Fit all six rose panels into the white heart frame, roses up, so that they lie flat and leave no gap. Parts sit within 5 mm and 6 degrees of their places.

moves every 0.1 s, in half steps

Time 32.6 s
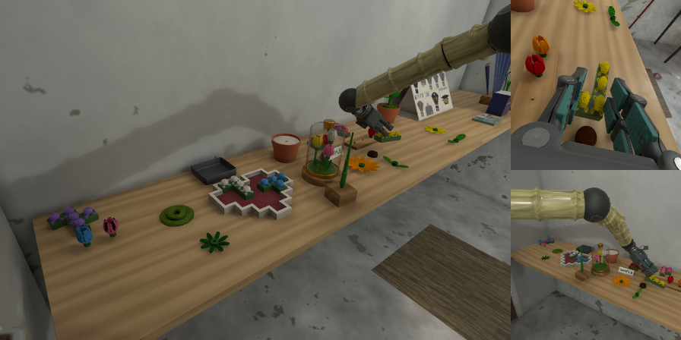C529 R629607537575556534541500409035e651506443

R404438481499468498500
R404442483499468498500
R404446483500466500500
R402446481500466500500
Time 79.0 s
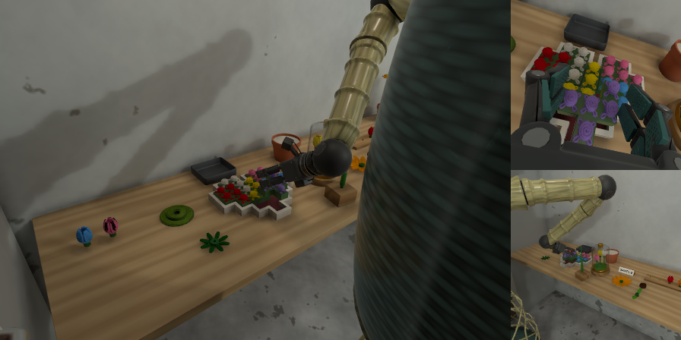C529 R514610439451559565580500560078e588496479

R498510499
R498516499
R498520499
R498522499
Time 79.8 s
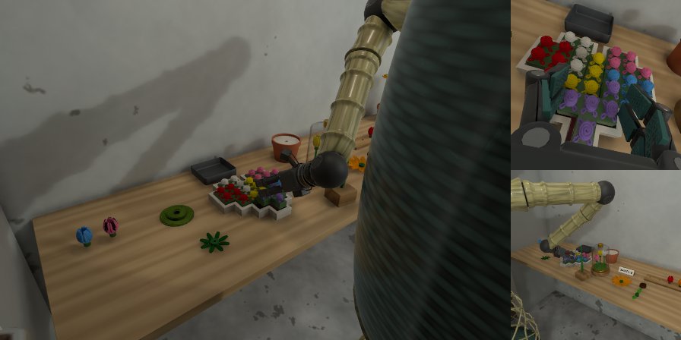C529 R514618439451559565580499560078e585503479

R500514500
R499512498
R499508498
hold
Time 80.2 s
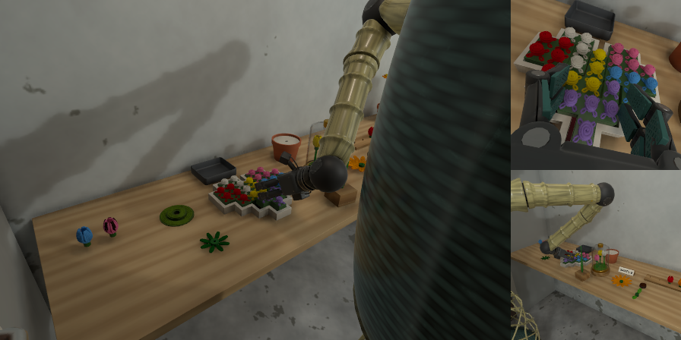C529 R514620439451559565580499560078e584505479

hold
hold
R498504501
R498510501
R498510499e492504500
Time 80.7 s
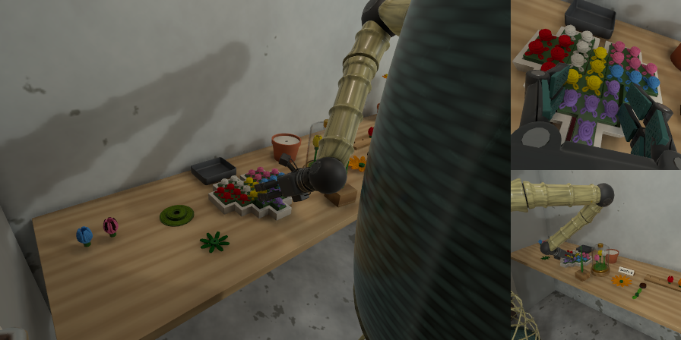C529 R513622439452559565580499560078e584506479

R496506499500500500528e489502499
Re496502499
hold
hold
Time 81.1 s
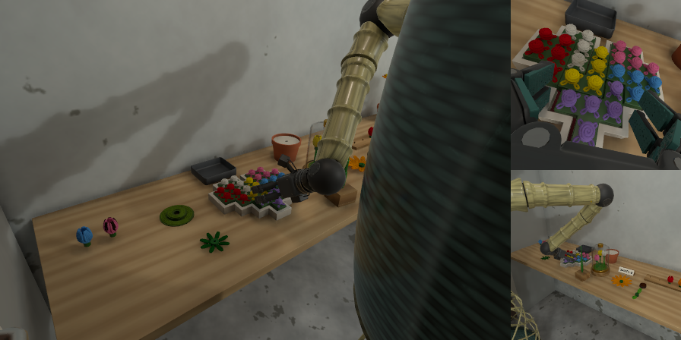C529 R513622439452559565580499560106e583506479

hold
hold
hold
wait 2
R500498500
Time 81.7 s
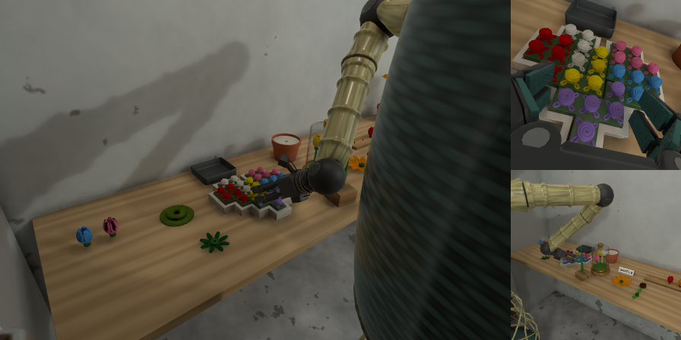C529 R513622439451559565580499560106e583506479

R499488498
R499476498
R499454502
R496434507500500500506e521442501
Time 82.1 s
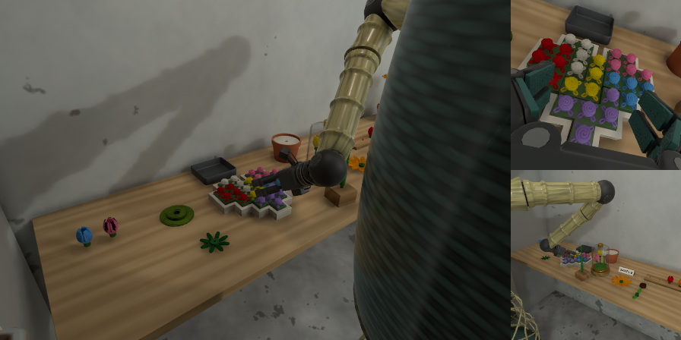C529 R513615439451559564580500560106e585502479

R486422518e525424499
R478420527
R477430529
R482444524
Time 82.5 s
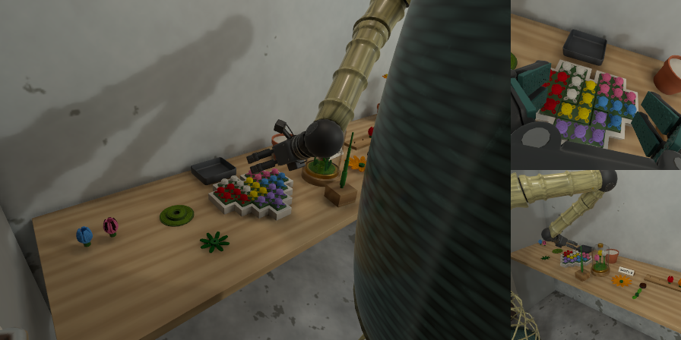C529 R508599445451559564580500560112e591487479

R486462516
R492478508
R497490505
hold
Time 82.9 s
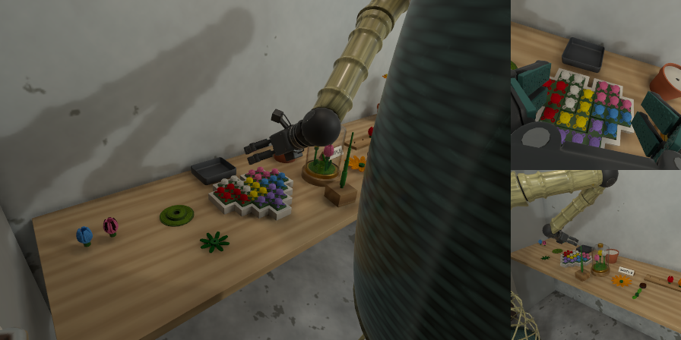C529 R507595447451559564580500560112e594481478

hold
hold
hold
hold
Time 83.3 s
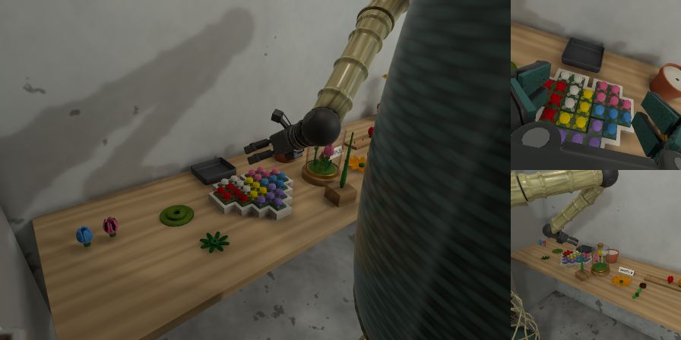C529 R507595447451559564580500560112e594481478

hold
hold
hold
hold
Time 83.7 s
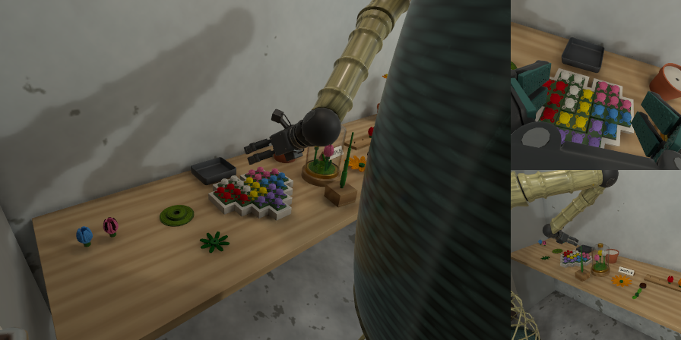C529 R507595447451559564580500560112e594481478

done
